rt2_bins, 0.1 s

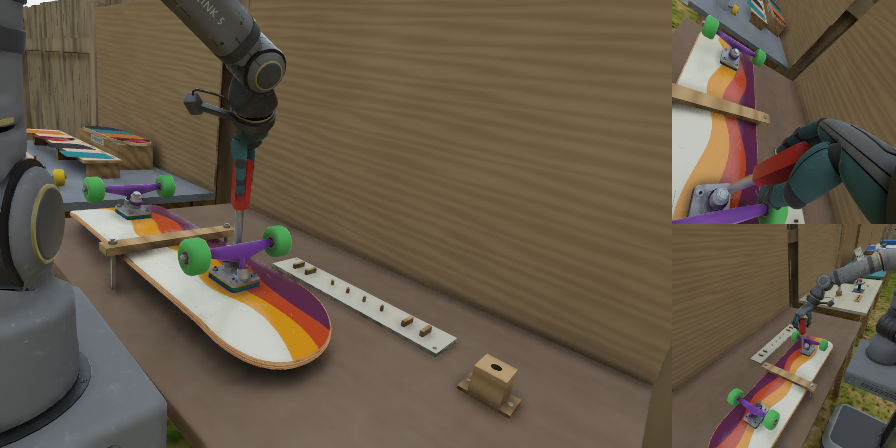R 407 154 234, 0 0 -100, 62 78 0, 39, tips 12 14 105, 18 65 105, 3 65 105. Base. Camera 33 -398 377, 72 64 -28, 68 -72 14

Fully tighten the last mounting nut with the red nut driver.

0 128 128 128 128 128 128 167 128 131 128 128 127 128 128 127 128 128 128 128
